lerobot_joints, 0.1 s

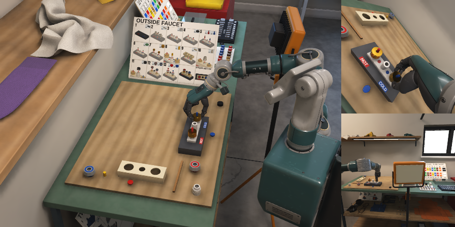R joints 119 72 -127 101 -71 45 158, 530 -294 87, -1 -2 -100, 75 66 -2, 28, tips 15 24 125, 24 68 126, 6 66 125, -10 43 56, -22 42 51. Torso joints 678. Base. Camera -121 940 1152, 42 -67 -60, -85 -53 0
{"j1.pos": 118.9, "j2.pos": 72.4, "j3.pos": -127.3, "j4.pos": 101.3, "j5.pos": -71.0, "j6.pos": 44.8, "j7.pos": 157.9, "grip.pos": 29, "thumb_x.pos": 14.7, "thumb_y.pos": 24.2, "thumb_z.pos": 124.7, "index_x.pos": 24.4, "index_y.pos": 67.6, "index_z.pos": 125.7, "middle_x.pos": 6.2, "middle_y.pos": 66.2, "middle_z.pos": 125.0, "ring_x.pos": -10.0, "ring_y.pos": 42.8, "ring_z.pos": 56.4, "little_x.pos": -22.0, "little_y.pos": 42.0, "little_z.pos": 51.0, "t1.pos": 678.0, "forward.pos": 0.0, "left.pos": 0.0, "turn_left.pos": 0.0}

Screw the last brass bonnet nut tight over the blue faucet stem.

{"j1.pos": 116.6, "j2.pos": 73.1, "j3.pos": -124.5, "j4.pos": 102.3, "j5.pos": -74.3, "j6.pos": 44.9, "j7.pos": 162.1, "grip.pos": 30, "thumb_x.pos": 14.7, "thumb_y.pos": 23.6, "thumb_z.pos": 124.6, "index_x.pos": 24.4, "index_y.pos": 68.6, "index_z.pos": 125.8, "middle_x.pos": 6.2, "middle_y.pos": 67.2, "middle_z.pos": 125.0, "ring_x.pos": -10.1, "ring_y.pos": 43.0, "ring_z.pos": 56.4, "little_x.pos": -21.6, "little_y.pos": 42.0, "little_z.pos": 51.0, "t1.pos": 679.3, "forward.pos": 0.0, "left.pos": 0.0, "turn_left.pos": 0.0}
